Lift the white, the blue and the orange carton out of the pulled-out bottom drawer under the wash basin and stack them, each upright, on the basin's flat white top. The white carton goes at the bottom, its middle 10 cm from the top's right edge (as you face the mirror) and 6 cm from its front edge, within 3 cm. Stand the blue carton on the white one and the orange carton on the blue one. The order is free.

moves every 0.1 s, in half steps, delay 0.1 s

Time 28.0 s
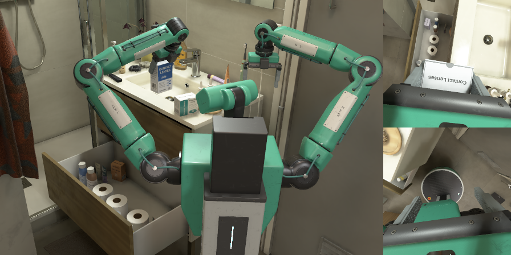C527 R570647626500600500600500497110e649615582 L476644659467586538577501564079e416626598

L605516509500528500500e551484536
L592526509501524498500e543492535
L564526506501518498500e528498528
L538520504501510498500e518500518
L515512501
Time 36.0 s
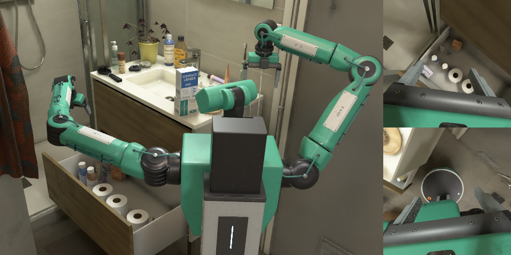C527 R570647626500600500600500497110e649615582 L370720710515587548595500470094e382682593

hold
hold
L504496500
hold
hold
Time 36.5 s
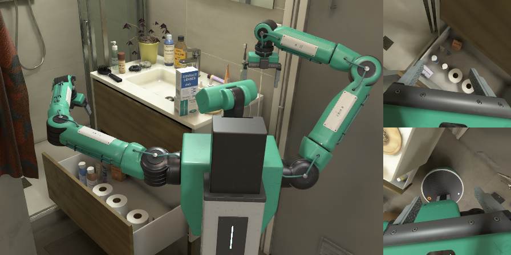C527 R570647626500600500600500497110e649615582 L370720710515587548595500470094e382682594

hold
hold
R502506496e498508504 L504504497e503506504
R502516496e498518504 L504514497e503516504
R503526499e498528504 L501524498e503528504
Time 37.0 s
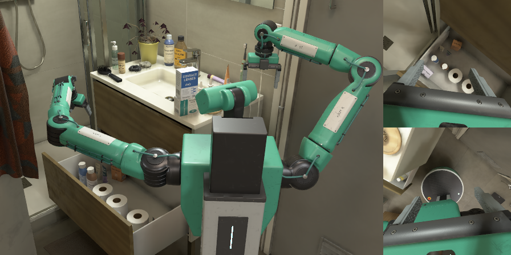C527 R570649626500600500600500497110e649617582 L371722710515587548595500470094e382684593

R503534499e498536504 L501532498e502536505
R503544499e498542504 L501540498e503542504
R501550498e500544504 L501546498e501546503
R502548496e500544504 L501546498e501546503
R504544497e500544504 L503544499e501544503
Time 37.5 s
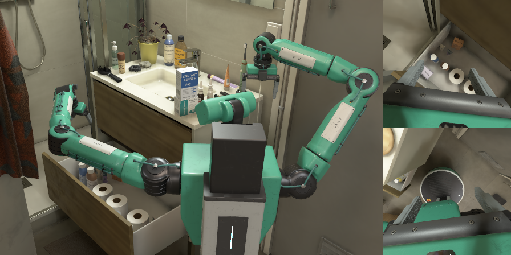C527 R570662626500600500600500497110e649628582 L370735710515587548596500470094e382695593

R504540497e498542504 L503538499e503542504
R501540498e498542504 L502536496e503542504
R501540498e498540504 L501536498e501542503
R501538498e499538502 L501536498e503540504
R504536497e497538501 L503534499e503538504
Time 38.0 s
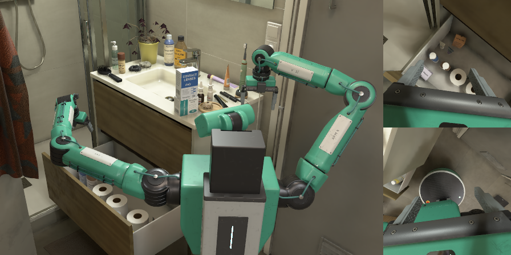C527 R570673626500600500600500497110e649639582 L370746710515587548596500470094e382707593

R504538497e499540502 L503536499e503540504
R503538499e498542504 L501536498e501540503
R501538498e498540504 L501536498e501540503
R502538496e498540504 L501534498e501540503
R501538498e498540504 L501536498e501540503
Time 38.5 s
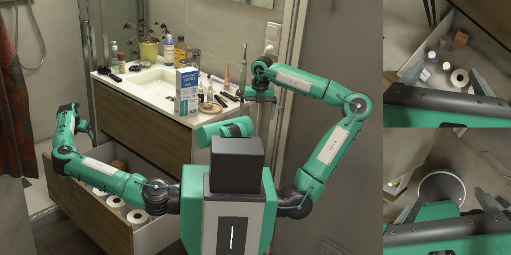C527 R570684626500600500600500497110e649650582 L371757710515587548595500470094e382718593

R501538498e496540503 L501536498e501540503
R501542498e499542502 L503540499e501542503
R503538499e499540502 L503536499e501540503
R503538499e499540502 L501536498e501540503
R502538496e499540502 L501536498e501540503
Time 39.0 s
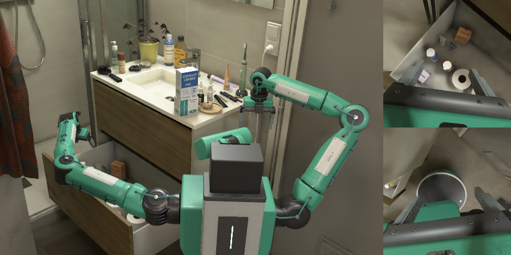C527 R570695626500600500600500497110e649661582 L371768710515587548595500470094e382729593

R502540496e499540502 L501538498e501540503
R503538499e498540504 L501534498e501540503
R503532499e496538503 L501528498e503538504
R501522498e494534499 L501522498e503532504
R501512498e496520500 L503510499e503518504
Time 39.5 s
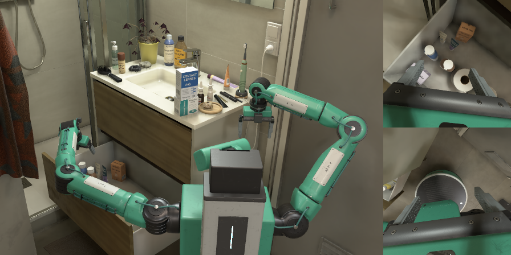C527 R570705626500600500600500497110e649672582 L371778710515587548595500470094e382739594

hold
R502500496
hold
R501500498
hold
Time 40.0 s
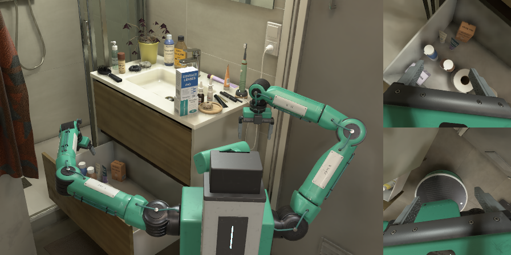C527 R570705626500600500600500497110e649673582 L371778710515587548595500470094e382740594

L504502502
L510510507
L520522517
L537540533
L550554546
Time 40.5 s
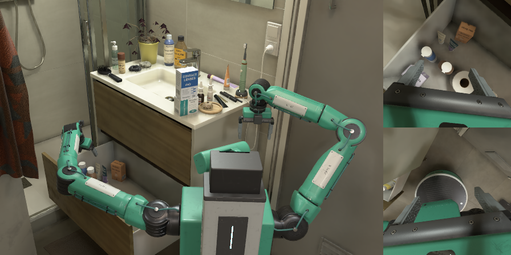C527 R570705626500600500600500497110e649673582 L375784715515587548595500470094e384741597

L557564552
L559568555
L560568558e535518559
L559568555e539516560
L557566554
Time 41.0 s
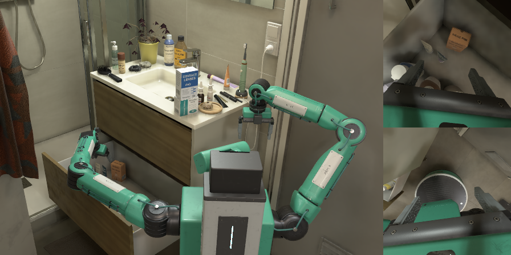C527 R570705626500600500600500497110e649673582 L391803730515587547596499470094e392745612

L550558546
L537538533
L520520517
L508506506
hold
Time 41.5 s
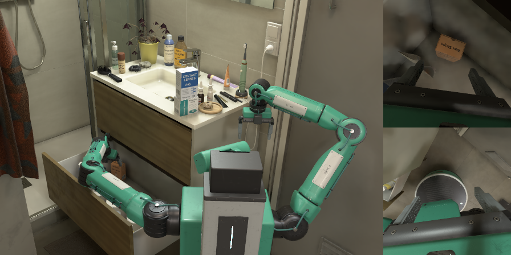C527 R570705626500600500600500497110e649673582 L399813738515587547596499471094e399750621

hold
hold
L504502505502500501500
L509510514
L514524525504502500500
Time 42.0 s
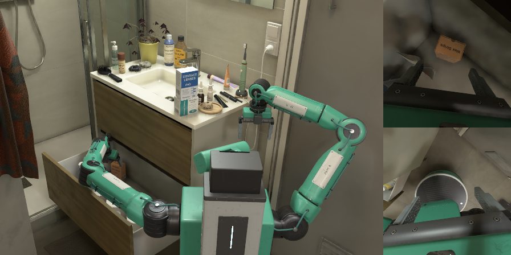C527 R570705626500600500600500497110e649673582 L400814740515586548596500470094e400751622

L516532535507502499500
L518540543507502499500
L518542543505500498497
L515538537
L510528528502500501497
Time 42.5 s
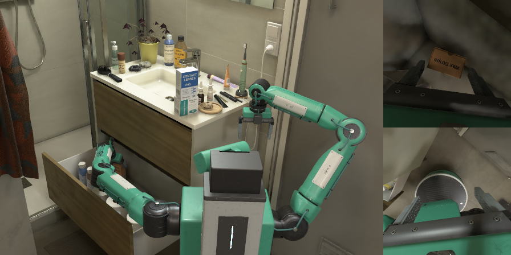C527 R570705626500600500600500497110e649673582 L404826751517584552595500469091e411761632

L509518518
L503510511502500501497
L503502504
L501498498499500502497
L501496498
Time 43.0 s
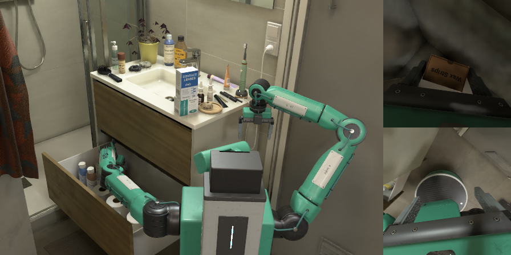C527 R570705626500600500600500497110e649673582 L405829754517584552595500469082e417765636

hold
hold
hold
hold
L499496497500500500497
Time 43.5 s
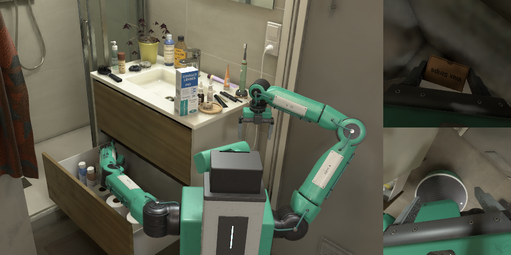C527 R570705626500600500600500497110e649673582 L405829754517584552595500469082e418765636

hold
L501496498
hold
hold
L501496498
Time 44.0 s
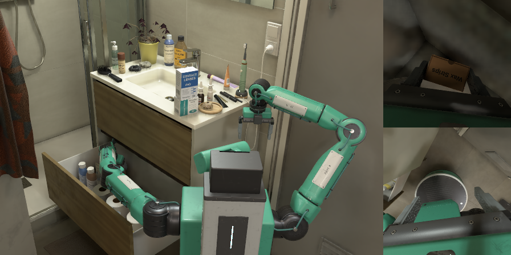C527 R570705626500600500600500497110e649673582 L405829754517584552595500469079e418765637

hold
hold
L501496498500500500497
hold
L501496498502500501497
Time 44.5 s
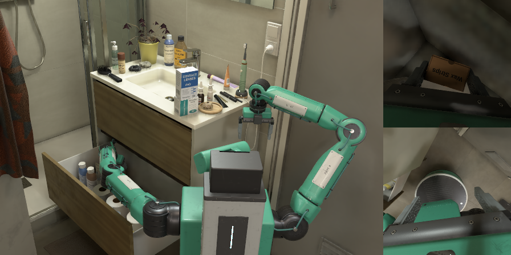C527 R570705626500600500600500497110e649673582 L405829754517584551595500469076e418765637

hold
L501498498500500500497
hold
L501498498500500500497
L501496498
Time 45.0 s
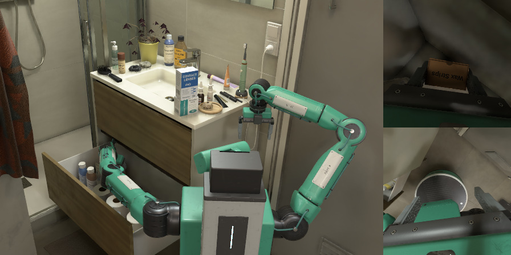C527 R570705626500600500600500497110e649673582 L405829754517584552595500469070e418765637

L501496498500500500497
hold
L501496498500500500497
hold
hold
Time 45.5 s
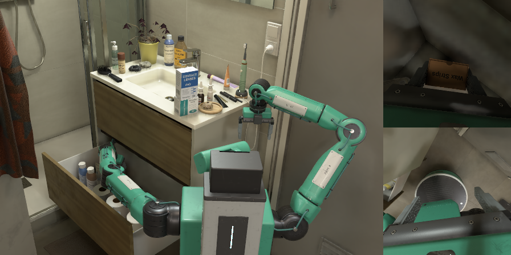C527 R570705626500600500600500497110e649673582 L405829754517584552595500469069e418765637

L504488497
L505478494502500501497
L511468479e456462473
L519464458e434450453
L527460439e425446436
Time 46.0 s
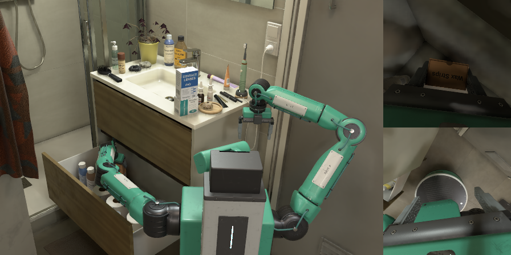C527 R570705626500600500600500497110e649672582 L407823749516584552595501469069e408757630

L527458426
L512446421498500499500
L495434419
L483428419
L478430421e452476423
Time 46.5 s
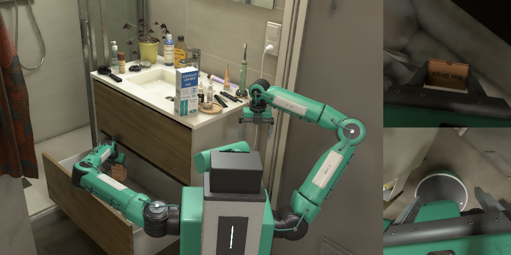C527 R570705626500600500600500497110e649673582 L409809728516584552595501469069e390745609

L476430425e458480424
L477436432e466486431
L484450449
L490468468
L495482484
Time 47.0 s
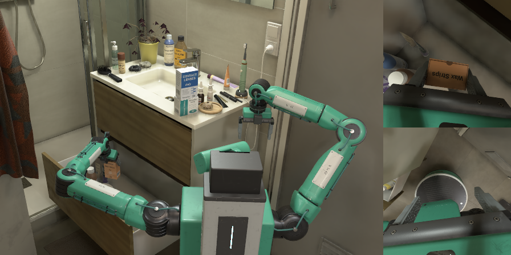C527 R570705626500600500600500497110e649673582 L404795713516584552595501469069e381742592

hold
hold
hold
hold
R501496498 L500494500
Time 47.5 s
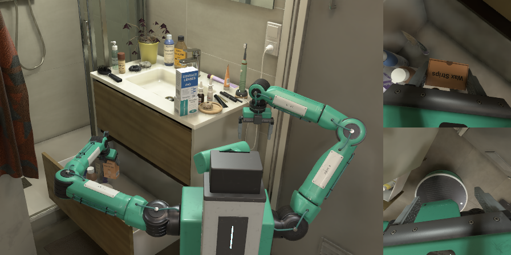C527 R570705626500600500600500497110e649673582 L403795712516584552595501469069e381742592

R501488498e499490502 L501486498e501490503
R502478496e499478502 L501474498e502476501
R504466497e501466503 L501464498e501466503
R503458499e499460502 L501456498e501460503
R501448498e496458503 L501446498e502458501
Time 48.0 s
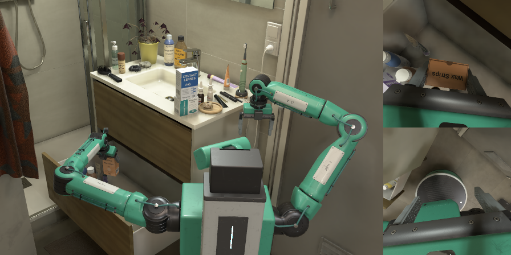C527 R570698626500600500600500497110e649666582 L403787712516584552595501469069e381735592

R501450498e496460503 L501448498e501460503
R501456498e498460504 L500452500e501460503
R503460499e499460502 L500456500e501460503
R504462497e501460503 L503460499e501460503
R502458496e499460502 L503456499e501458503
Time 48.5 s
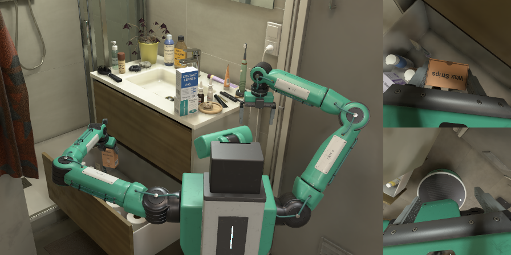C527 R570686626500600500600500497110e648655582 L403775712516584552595501469069e381724592

R501458498e498460504 L501456498e501460503
R501458498e498460504 L501456498e501460503
R501462498e501460503 L501458498e501460503
R504458497e499460502 L501454498e501458503
R504460497e499460502 L501458498e501460503
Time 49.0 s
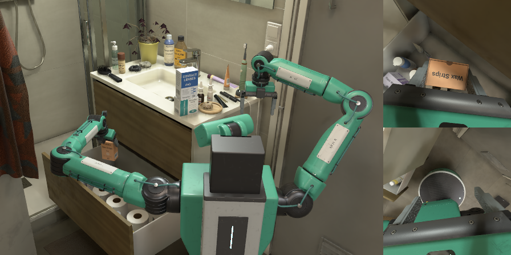C527 R570674626500600500600500497110e648643582 L403764712516584552595501469069e381713592

R501458498e498460504 L501456498e501460503
R501456498e498460504 L501454498e501458503
R502458496e498460504 L501456498e501460503
R504462497e499460502 L503458499e501460503
R503462499e499460502 L503458499e501460503
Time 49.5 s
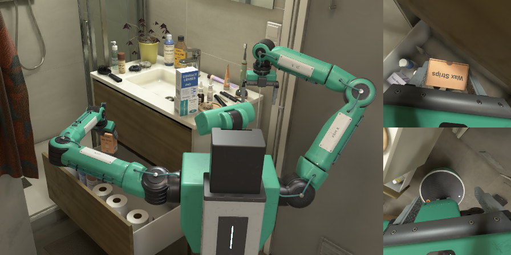C527 R570663626500600500600500497110e648632582 L403753712516584552595501469069e381702592

R501464498e500462504 L503462499e501462503
R501474498e503464504 L501472498e501464503
R503486499e501478503 L501484498e501478503
hold
hold
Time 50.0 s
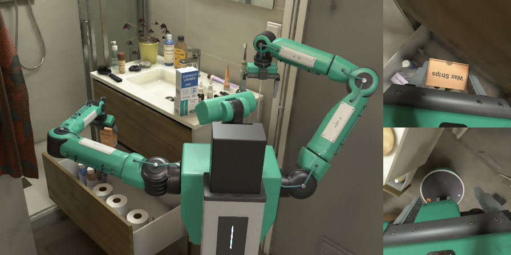C527 R570658626500600500600500497110e649625582 L403747712516584552595501469069e381695592

R502498496
hold
hold
L505484496
L507468490501498498500
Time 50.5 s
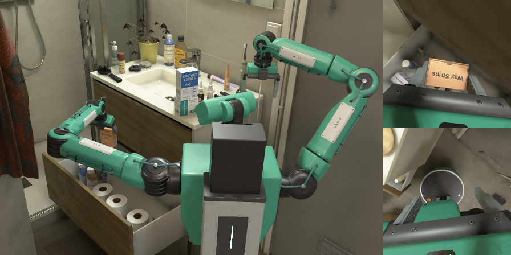C527 R570658626500600500600500497110e649625582 L404746712516584552595501469069e381695592

L516442481
L526420475500498500500
L536406469500498500500
L540400466500496500500e498476486
L537400463500494500500e500472487
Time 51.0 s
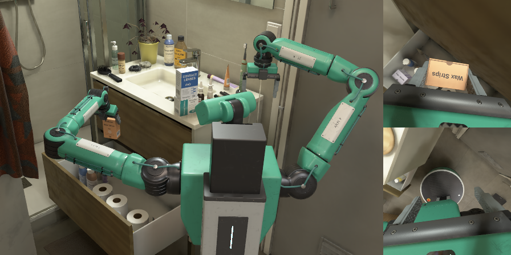C527 R570658626500600500600500497110e649625582 L411726705515584553596500472069e380691587

L537398463500494500500
L539398464499492497500
L539400464499490497500
L537400463500486500500
L537400463500484500500e511462505
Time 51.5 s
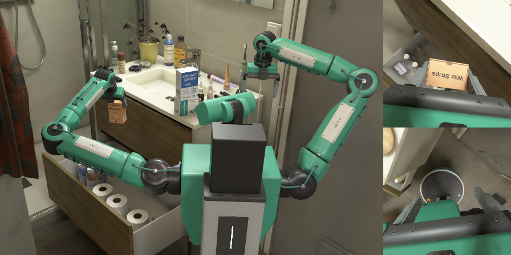C527 R570658626500600500600500497110e649625582 L420699695511584554598499481069e381685585

L538400461500484500500e514454507
L536400460500482500500e516454508
L537400463500480500500e520450513
L540400462500480500500e524446515
L543402464500482500500e528442515
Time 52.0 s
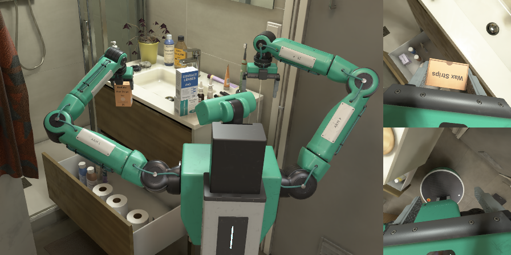C527 R570658626500600500600500497110e649625582 L430672685501584555600499499069e385671587

L545402465500484500500e533440515
L546402467500486500500e537436515
L550404469500488500500e542436515
L556404470500490500500e548434516
L558406471500492500500e553434516
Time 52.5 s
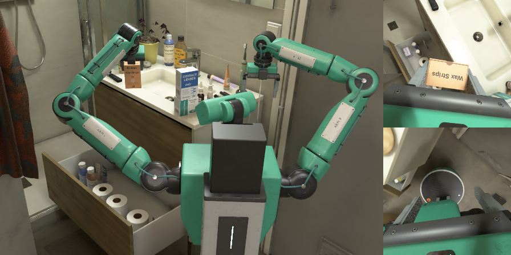C527 R570658626500600500600500497110e649625582 L443646676494584554599499512069e396654590

L560408475500494500500e556434513
R501498498 L564410477500494500500e562434511
L568414477502494501500e566434512
L573418477502492501500e573436511
L583428475500488500500e578440511
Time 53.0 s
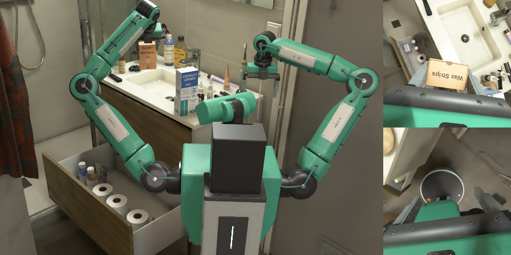C527 R570658626500600500600500497110e649625582 L461622670491584554598499519069e413636593

L589442476500484500500e582444511
L595466477502478501500e580450507
L602492476500474500500e577458508
L598516476500474500500e567470510
L585528479500476500500e558478510
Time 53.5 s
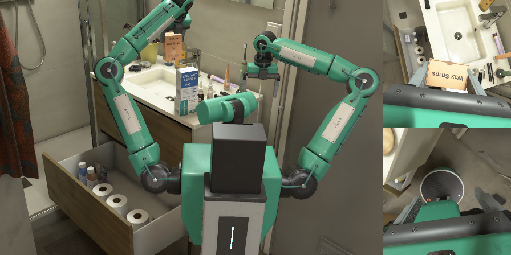C527 R570658626500600500600500497110e649625582 L487616663479584550592500539069e434623595

L562526485500482500500
L539518489500490500500
L517508493
hold
hold
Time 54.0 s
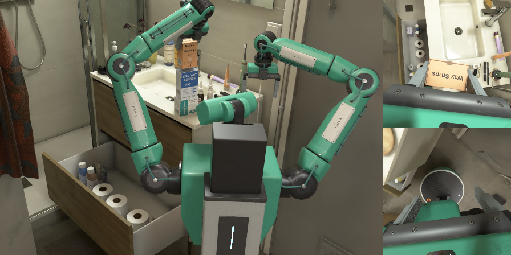C527 R570658626500600500600500497110e649625582 L497621661474584548588500547069e441621596

hold
hold
hold
L499500497
hold
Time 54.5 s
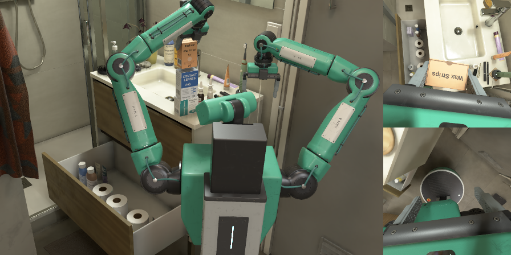C527 R570658626500600500600500497110e649625582 L497621661475584548588500547069e440621596

hold
hold
L499502497
L499506497
L501508498
